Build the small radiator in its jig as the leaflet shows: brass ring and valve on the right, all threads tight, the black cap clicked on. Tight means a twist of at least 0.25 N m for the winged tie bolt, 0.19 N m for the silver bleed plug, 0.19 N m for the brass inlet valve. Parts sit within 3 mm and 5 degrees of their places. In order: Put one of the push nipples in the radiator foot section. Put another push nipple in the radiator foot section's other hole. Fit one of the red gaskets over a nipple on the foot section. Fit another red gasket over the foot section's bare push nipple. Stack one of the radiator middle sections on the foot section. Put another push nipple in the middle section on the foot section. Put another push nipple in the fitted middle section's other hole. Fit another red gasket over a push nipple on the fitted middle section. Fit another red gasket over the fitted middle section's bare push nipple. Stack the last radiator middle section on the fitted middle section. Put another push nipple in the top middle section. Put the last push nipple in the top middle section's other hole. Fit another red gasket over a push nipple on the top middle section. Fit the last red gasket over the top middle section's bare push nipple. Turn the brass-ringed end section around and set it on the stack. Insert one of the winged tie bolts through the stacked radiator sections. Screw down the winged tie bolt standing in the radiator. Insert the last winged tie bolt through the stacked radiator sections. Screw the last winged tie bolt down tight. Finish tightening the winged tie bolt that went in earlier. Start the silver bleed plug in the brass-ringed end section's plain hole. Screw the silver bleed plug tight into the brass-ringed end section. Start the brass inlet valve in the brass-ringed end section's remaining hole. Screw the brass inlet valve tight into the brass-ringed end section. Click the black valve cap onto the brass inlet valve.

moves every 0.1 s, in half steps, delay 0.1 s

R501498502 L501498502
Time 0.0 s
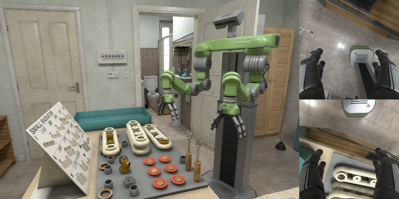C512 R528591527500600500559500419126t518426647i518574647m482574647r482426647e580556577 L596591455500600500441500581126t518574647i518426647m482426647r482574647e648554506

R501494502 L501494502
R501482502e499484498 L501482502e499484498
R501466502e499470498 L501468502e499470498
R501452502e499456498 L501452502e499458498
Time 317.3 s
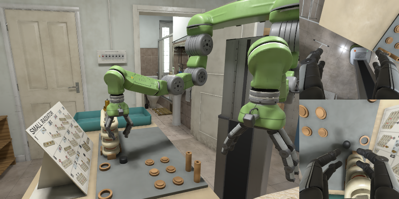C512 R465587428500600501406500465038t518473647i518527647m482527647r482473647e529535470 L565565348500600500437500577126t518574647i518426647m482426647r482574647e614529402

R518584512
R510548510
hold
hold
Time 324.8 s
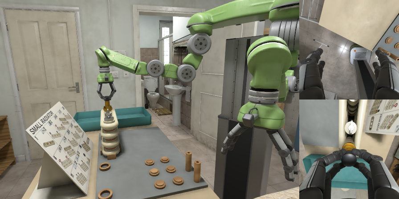C512 R434555504501600500406501465012t519486645i518513645m482514645r482486645e509512499 L565565349500600500437500577126t518574647i518426647m482426647r482574647e614529402

R504516499i502478489m502478490r502523489
R504516499500500500500i502478489m502478490r502523489
Ri502477489m502477489r502523489
Rt499515493i502477489m502477489r502523488
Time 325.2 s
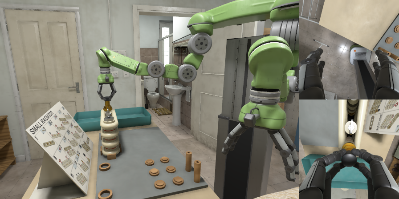C512 R435555504499600500406499465011t519486645i518513645m482514645r482487645e509513499 L565565348500600500437500577126t518574647i518426647m482426647r482574647e614529402

Ri502477489m502476489r502523488
R503510500t499516493i502476488m502476489r502524488
R503506500i502476488m502476488r502524488
R503500500i502475488m502475488r502524488
R503496500i502476488m502475489r502524488
R503494500i502476488m502476489r502524488
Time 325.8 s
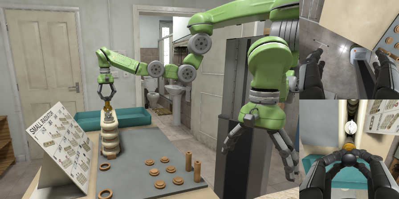C512 R434555504500600500406500465011t519486645i518513645m482513645r482486645e509513499 L565565348500600500437500577126t518574647i518426647m482426647r482574647e614529402

Ri503476488m503476489r502524488
Ri503477489m503477489r503524488
Ri503477489m503477489r503524488
Rt498515493i503477489m503477489r503523488
Rt499508497i501488495m501488495r501512495
R503498500t501500500i500499500m500499500r500501500
Rt500499500i500501500m500501500r500499500
Rt500499500i500501500m500501500r500499500
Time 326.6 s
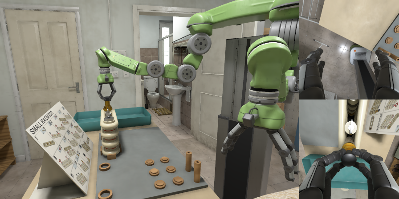C512 R434555504500600500406500465014t519485645i518514646m482514646r482485646e509513499 L565565349500600500437500577126t518574647i518426647m482426647r482574647e614529402

Rt499498500i500501500m500502500r500499500
Rt500498500i500502500m500502500r500498500
Rt499490500i500511500m500511500r500490500
R504498499t499485501i500517500m500516500r500485500
Ri500514500m500512501
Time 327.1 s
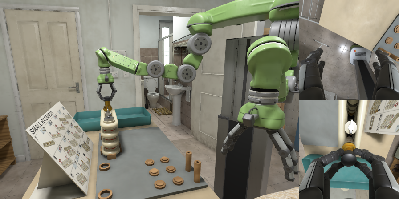C512 R434555504500600500406500465028t519477645i518521646m482521646r482478646e509513499 L565565349500600500437500577126t518574647i518426647m482426647r482574647e614529402

Rt500496501i500506501m500506501r500494501
hold
R503486500i500499500
R503462500r500501500
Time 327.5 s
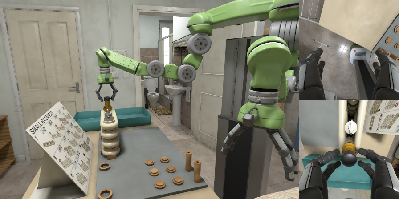C512 R435555504500600500406500465045t518470647i518531647m482530647r482469647e509513499 L565565349500600500437500577126t518574647i518426647m482426647r482574647e614529402

R512446499
R529442496
R548454495
R561472496
